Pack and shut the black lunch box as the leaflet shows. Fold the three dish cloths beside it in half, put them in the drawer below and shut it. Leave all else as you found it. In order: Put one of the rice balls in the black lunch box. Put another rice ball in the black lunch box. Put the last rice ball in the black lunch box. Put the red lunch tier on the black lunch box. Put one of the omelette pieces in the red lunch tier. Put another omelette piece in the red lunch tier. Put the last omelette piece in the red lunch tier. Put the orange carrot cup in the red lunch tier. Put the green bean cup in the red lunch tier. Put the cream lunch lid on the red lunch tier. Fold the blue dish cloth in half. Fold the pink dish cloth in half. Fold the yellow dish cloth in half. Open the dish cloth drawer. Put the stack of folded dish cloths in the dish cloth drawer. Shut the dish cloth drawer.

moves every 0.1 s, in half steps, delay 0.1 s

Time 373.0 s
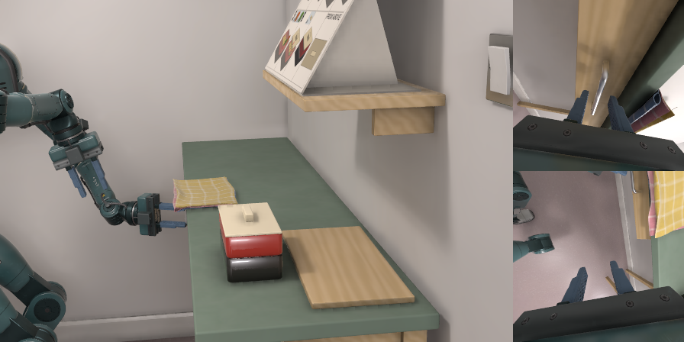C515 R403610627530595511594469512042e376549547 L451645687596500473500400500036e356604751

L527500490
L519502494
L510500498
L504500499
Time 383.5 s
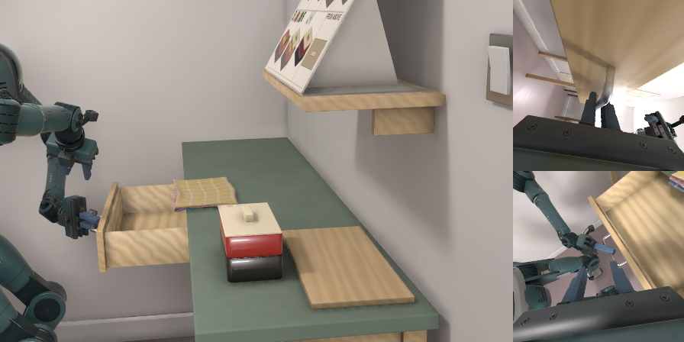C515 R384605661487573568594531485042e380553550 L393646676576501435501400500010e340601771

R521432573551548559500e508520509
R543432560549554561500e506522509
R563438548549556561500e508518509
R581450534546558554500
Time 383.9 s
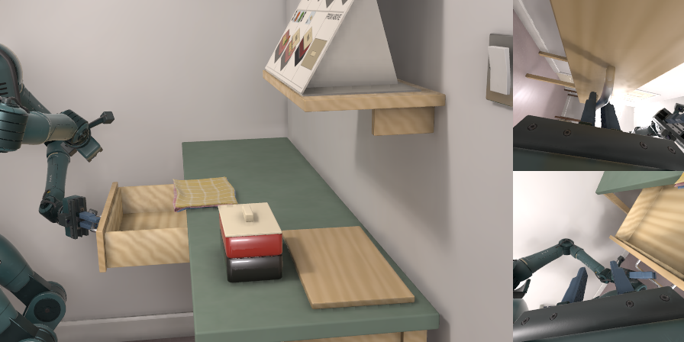C515 R388592676491537592564573476042e382557552 L393646676576501435501400500010e340601771

R593466517541560542500
R600480502536560535500
R603496487531562530500
R603512473522564528500
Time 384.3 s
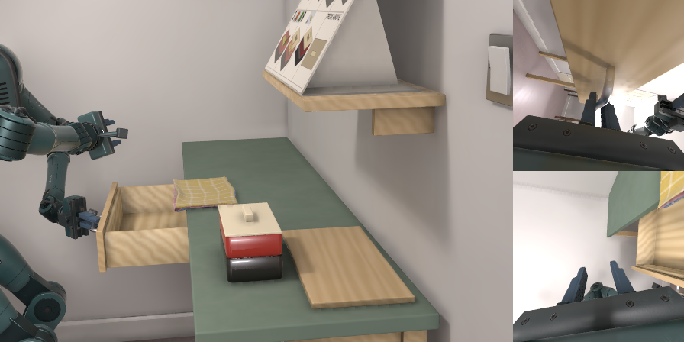C515 R407584681524510596525595484042e384562555 L393646676576501435501400500010e340601771

R595530458516564527500
R587544445512562526500
R575554437505560525500
R562560434501558524500
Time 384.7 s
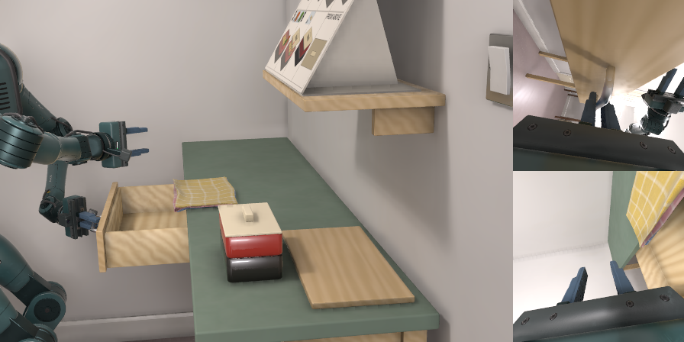C515 R428590673563508577498600491042e385566558 L393646676576501435501400499010e340601771

R549564431497554523500
R534564430494550522500
R523562432492546520500
R512558438490540519500
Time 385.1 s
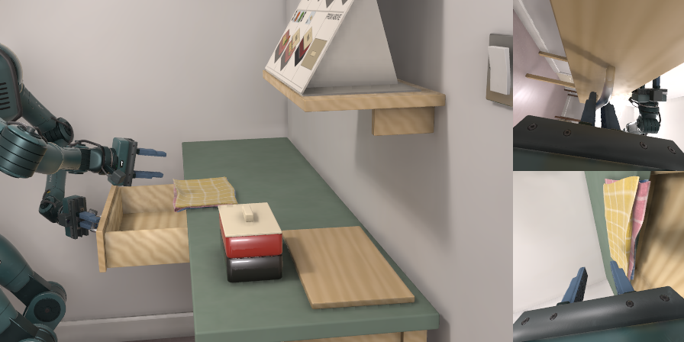C515 R439603658586522546478597495042e386571560 L393646676576501435501400499010e340601771

R505550444489534517500
R498540451491528514500
R495534458492524512500
R495526468493518508500
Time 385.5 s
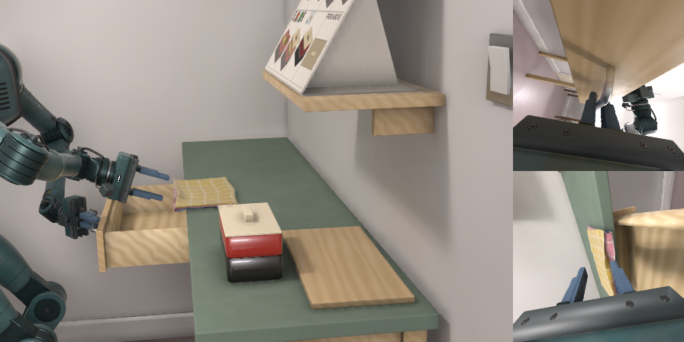C515 R441615646591536521464593495042e386575562 L393646676576501435501400499010e340601771

R496518478495512505500
R496508491496506503500
hold
hold
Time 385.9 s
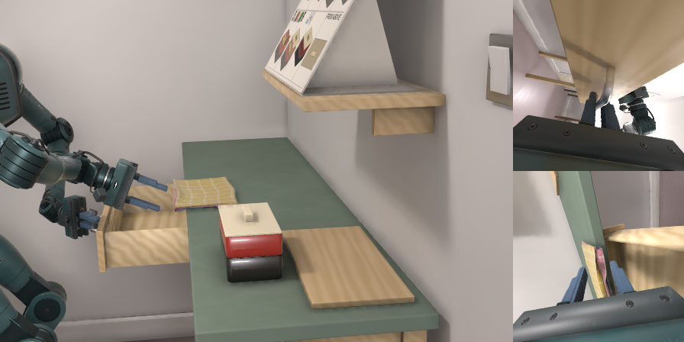C515 R440619641591540511460591495042e386576563 L393646676576501435501400499010e340601771

R500498498
hold
L498492498500500498530
hold
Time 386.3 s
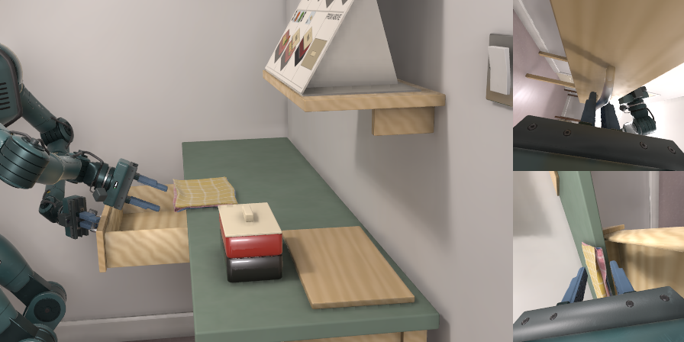C515 R440619641591541511460591495042e386576562 L393646676576501435501400499010e340601771

hold
L498506502500502502500
hold
hold
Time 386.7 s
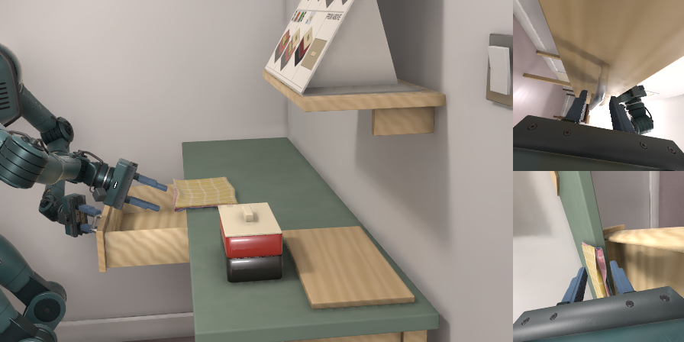C515 R440619641591540511460591495042e385576562 L393644676576499435499400500040e340601772

L496506503
L493506506505502505500
L486504511508506509505
L481504516513510512500
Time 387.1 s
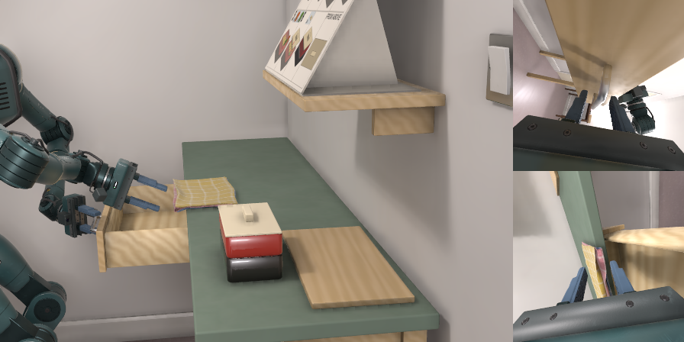C515 R440619641591540511460591495042e385576562 L392645677575503434502400498040e340601772

L478506521515512515508
L476506523518514519500
R500500500 L476504523518514519500
L480498521516508517500
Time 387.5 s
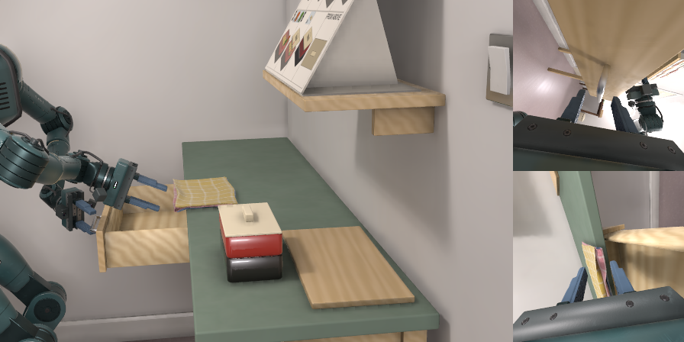C515 R440619641591540511460591495042e386576562 L387647681568519429513402486048e338594779

L484488520515502515503
L490464519513494512500
L494442520510488508500e493460526
L493428518508486509500e501456524
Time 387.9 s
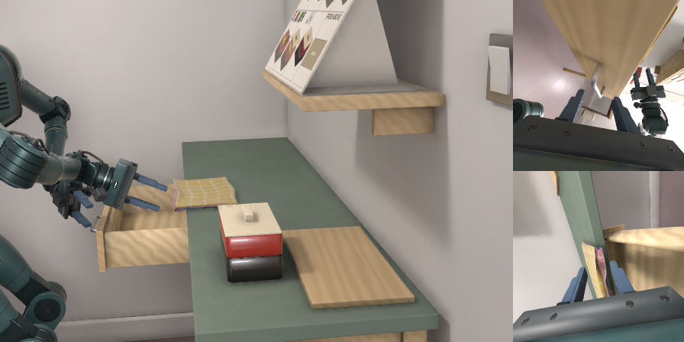C515 R440619641591540511460591495042e386576562 L384641685565533432523405476051e335586786

L497426515508484509504e506460519
L502434510508482509500
R500498500500500500504 L509444506506478507504
L525450503503472504500
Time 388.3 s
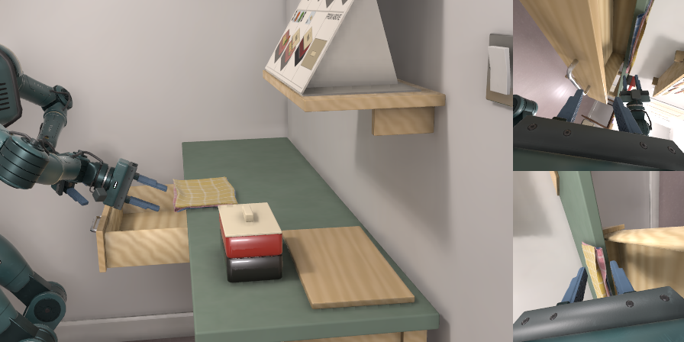C515 R440619641591540511460591495043e386576562 L383627688571540442531409474059e336578790

R500500500500500500505 L539454502500470502505
L554456503500470502500
R500500500500500500505 L560460502502470502505
L564468501502468502500e562510456
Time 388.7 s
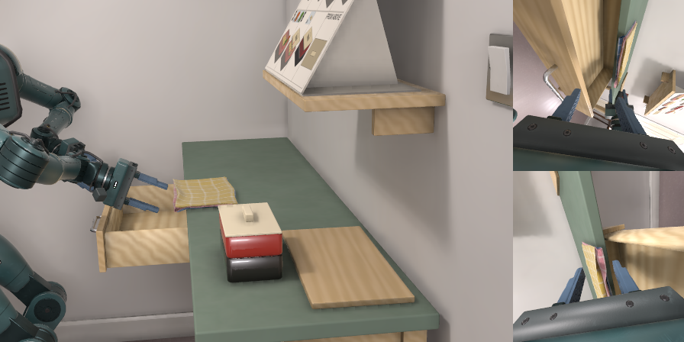C515 R440619641591540511460591495055e386576562 L392617689581542459538409481068e343580786

R500500500500500500505 L564478501500468502503e560510455
L562488502500472500500
R500500500500500500505 L560496502500474500503
L560500502500476500500
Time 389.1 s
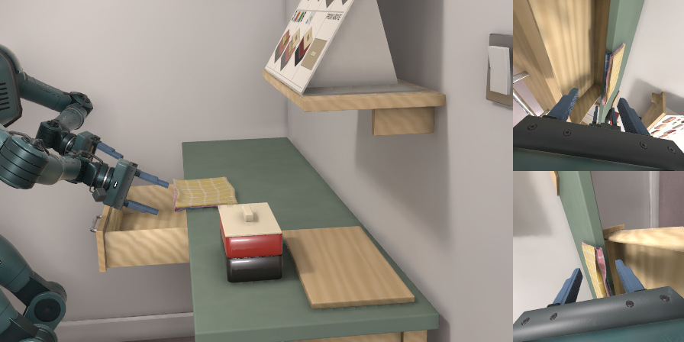C515 R440619641591540511460591495065e386576563 L405613689587543477542410489075e355582777

R500500500500500500504 L561502500500478498503
L564504501502478498500
R500500500500500500505 L564506501502478498503e530508459
L566508501500478498500e530504459
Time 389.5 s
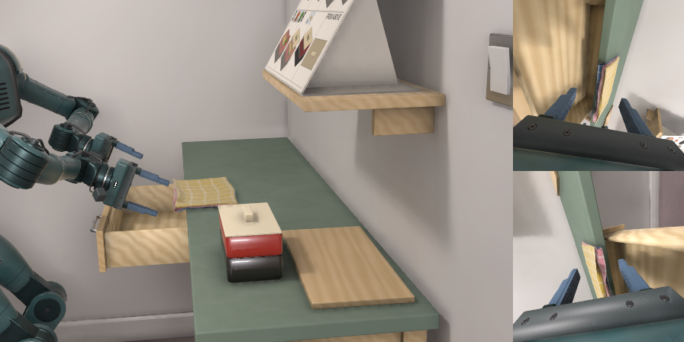C515 R440619641591540511460591495074e386576563 L419613689590543493543410496081e362585769

R500500500500500500505 L566510501500480498503e526506460
L563512499500480498500e522510461
R500500500500500500505 L555514501500482498500e519508463
L543512501500488498500
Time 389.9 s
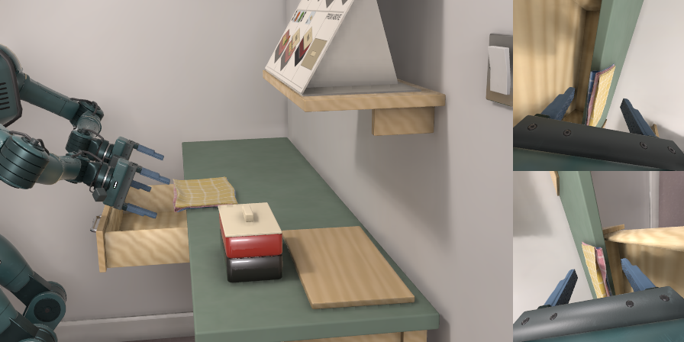C515 R440619641591540511460591495084e386576563 L433616689591541506541409503084e368587760

L529510500500492498500
L514506499
hold
hold
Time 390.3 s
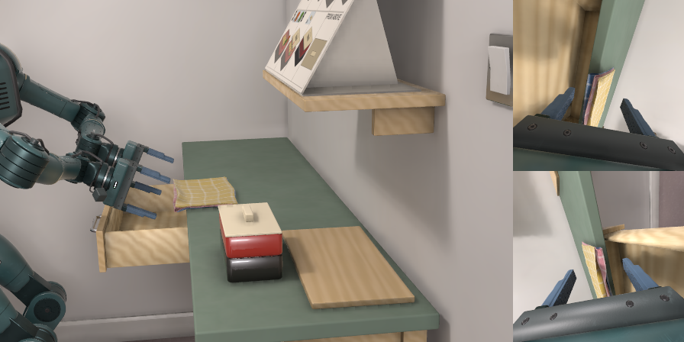C515 R440619641591540511460591495085e386576563 L438617689591541511540409505084e370588755

R504502501 L502502502
R511504502 L506506501
R515504503 L513510501
R519504504 L516514501500500500497
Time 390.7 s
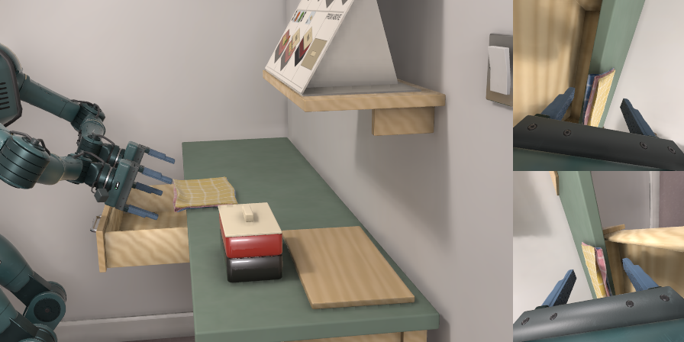C515 R442619641591540511460591495085e386576563 L439618689591541511540409505084e369588755

R524506505 L519514502
R526506505 L521512502500500500497
R527504505 L523510501
R527504505500500500497e510496510 L523508501
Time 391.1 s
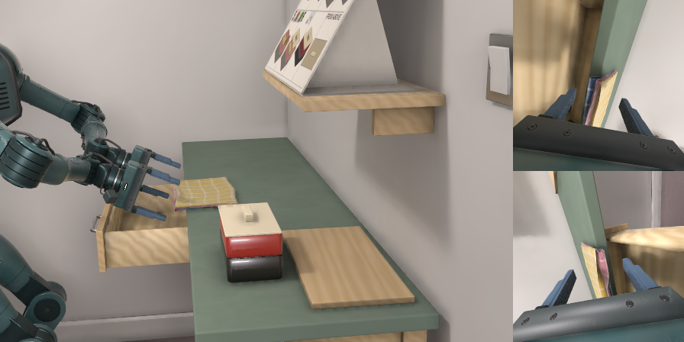C515 R447621642591540511460591495085e387577565 L443621690591541511540409505079e370588754

R527504505e512492510 L525506503
R526504505 L525504503500500500497
R523504503 L523504501
R521504504 L521504502
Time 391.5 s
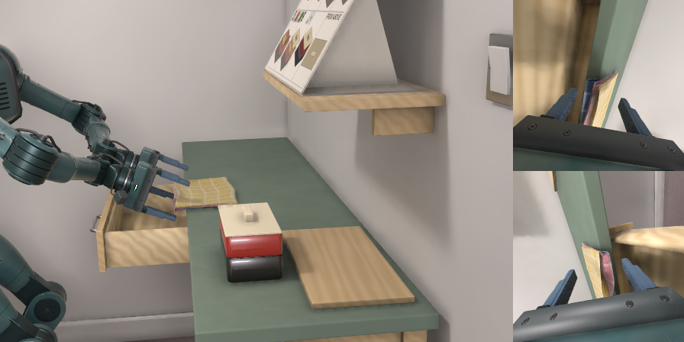C515 R452621644591540511460591495082e389576567 L448622690591540511540409505076e371588753

R519502502 L516502501
R513500501500500500497 L512502500
R506500501
L502500502
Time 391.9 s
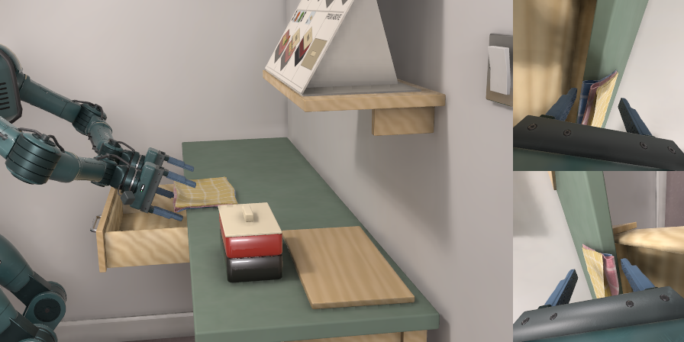C515 R456622644591540511460591495079e390576568 L452623690591541511540409505076e372588752

hold
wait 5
L498502500
hold
hold
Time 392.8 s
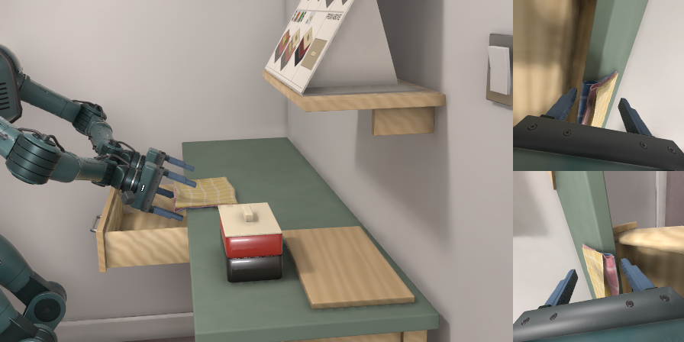C515 R456622644591540511460591495079e390576568 L452623691591541511540409505076e372588752

hold
R500500500500500500492 L500500500500500500491
R498500500500500500483 L500500500500500500483
R496502499 L498500500
R496502499500500500485 L498500498500500500489
